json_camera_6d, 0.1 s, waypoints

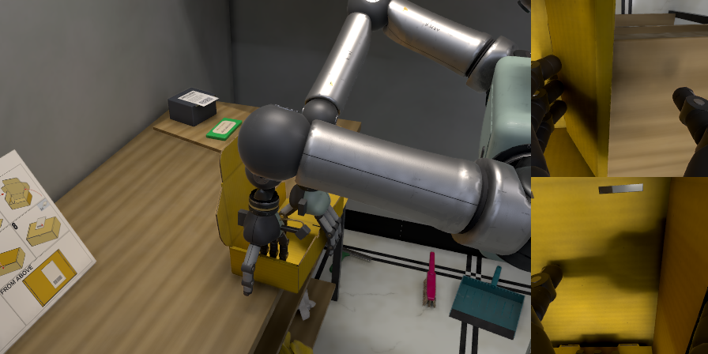R 98 140 1234, 0 84 54, 92 22 -34, 106, tips 0 -63 145, 23 61 147, 0 61 147, -23 61 147. L -9 197 1096, -4 91 41, -42 36 -83, 100, tips 0 60 145, 23 -57 146, 0 -58 147, -23 -58 147. Base. Camera 799, -2 -84 -54
{"right": {"position": [0.098, 0.140, 1.234], "rotation": [0.402, -0.493, 0.771, 0.915, 0.219, -0.338], "gripper": 0.106, "thumb": [0.000, -0.063, 0.145], "index": [0.023, 0.061, 0.147], "middle": [0.000, 0.061, 0.147], "ring": [-0.023, 0.061, 0.147]}, "left": {"position": [-0.009, 0.197, 1.096], "rotation": [0.905, 0.207, -0.371, -0.423, 0.358, -0.832], "gripper": 0.100, "thumb": [0.000, 0.060, 0.145], "index": [0.023, -0.057, 0.146], "middle": [0.000, -0.058, 0.147], "ring": [-0.023, -0.058, 0.147]}, "base": [0.000, 0.000, 0.000]}

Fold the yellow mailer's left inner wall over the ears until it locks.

{"right": {"position": [0.101, 0.147, 1.243], "rotation": [0.402, -0.497, 0.769, 0.915, 0.180, -0.362], "gripper": 0.105, "thumb": [0.000, -0.062, 0.146], "index": [0.023, 0.061, 0.147], "middle": [0.000, 0.061, 0.147], "ring": [-0.023, 0.061, 0.147]}, "left": {"position": [-0.016, 0.211, 1.092], "rotation": [0.904, 0.210, -0.373, -0.424, 0.312, -0.850], "gripper": 0.100, "thumb": [0.000, 0.060, 0.145], "index": [0.023, -0.057, 0.146], "middle": [0.000, -0.057, 0.147], "ring": [-0.023, -0.059, 0.147]}, "base": [0.000, 0.000, 0.000]}
